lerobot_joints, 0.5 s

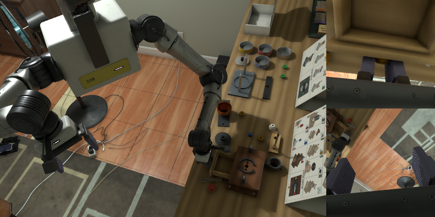R joints 110 40 -78 97 -75 98 60, 521 -168 587, 18 19 -96, 4 -98 -18, 94. L joints 23 38 -49 101 30 -89 -91, 453 254 34, 15 14 -98, 70 -72 0, 19. Torso joints 431. Camera 981 -41 1202, -60 17 -78, 42 90 -14
{"right_j1.pos": 110.3, "right_j2.pos": 39.9, "right_j3.pos": -78.1, "right_j4.pos": 96.7, "right_j5.pos": -74.7, "right_j6.pos": 97.5, "right_j7.pos": 60.1, "right_grip.pos": 100, "left_j1.pos": 23.4, "left_j2.pos": 37.6, "left_j3.pos": -49.0, "left_j4.pos": 101.3, "left_j5.pos": 30.0, "left_j6.pos": -88.9, "left_j7.pos": -90.8, "left_grip.pos": 20, "t1.pos": 431.2}

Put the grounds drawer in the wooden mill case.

{"right_j1.pos": 110.3, "right_j2.pos": 39.9, "right_j3.pos": -78.1, "right_j4.pos": 96.7, "right_j5.pos": -74.7, "right_j6.pos": 97.5, "right_j7.pos": 60.1, "right_grip.pos": 100, "left_j1.pos": 27.6, "left_j2.pos": 38.7, "left_j3.pos": -47.6, "left_j4.pos": 91.7, "left_j5.pos": 33.6, "left_j6.pos": -83.6, "left_j7.pos": -98.5, "left_grip.pos": 0, "t1.pos": 431.1}
